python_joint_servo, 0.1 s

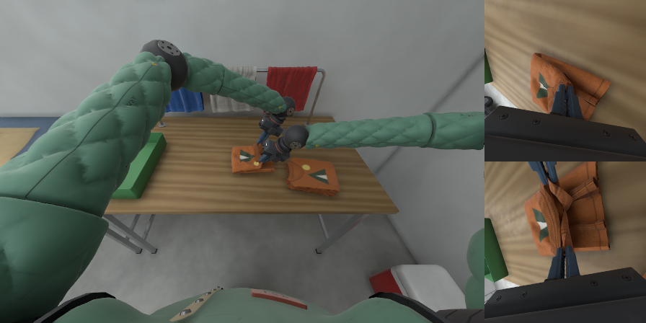R joints 91 52 -109 125 -111 43 84, 662 -98 75, 26 48 -84, 1 -87 -49, 5. L joints 100 -1 -122 74 -73 93 70, 796 -97 73, -14 49 -86, 1 -87 -50, 4. Torso joints 653. Base. Head 0 46. Camera 145 -5 612, 69 0 -73, 0 -100 0
right.servo_j([1.587, 0.903, -1.906, 2.177, -1.938, 0.746, 1.458])
right.gripper.move(0.005)
left.servo_j([1.750, -0.013, -2.135, 1.296, -1.282, 1.618, 1.229])
left.gripper.move(0.004)
torso.move(0.653)
base.move(0.000, 0.000, 0.000)
head.move(0.000, 0.803)

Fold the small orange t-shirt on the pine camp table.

right.servo_j([1.586, 0.900, -1.905, 2.178, -1.940, 0.747, 1.462])
